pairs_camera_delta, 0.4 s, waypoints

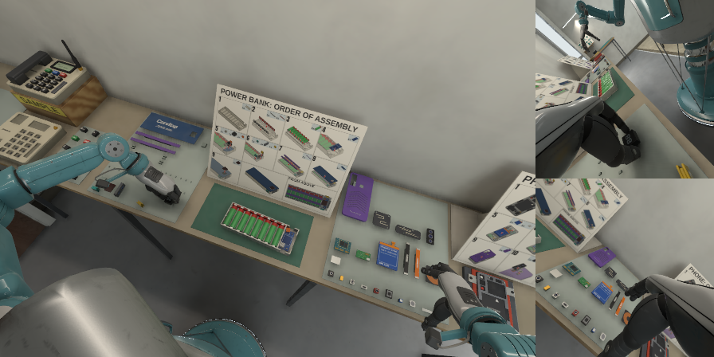R 351 261 579, -5 51 86, 33 -80 50, 96, tips 15 -12 123, 21 106 124, 4 106 125. L -304 62 811, -4 52 86, -95 -28 12, 16, tips 15 -25 125, 15 -68 126, 7 -43 74. Base. Camera 1620, 5 -52 -86

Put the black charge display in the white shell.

R: position x=+0 y=+0 z=+0 thumb thumb_x=+0 thumb_y=+0 thumb_z=+0 | L: position x=+0 y=+0 z=+0 rotation rx=+0.1 ry=+0.0 rz=+0.0 grip=-11 thumb thumb_x=+0 thumb_y=-7 thumb_z=+0 index index_x=+1 index_y=+7 index_z=+0 middle middle_x=+0 middle_y=+0 middle_z=+0 | base forward=+0 left=+0 turn_left=+0.0
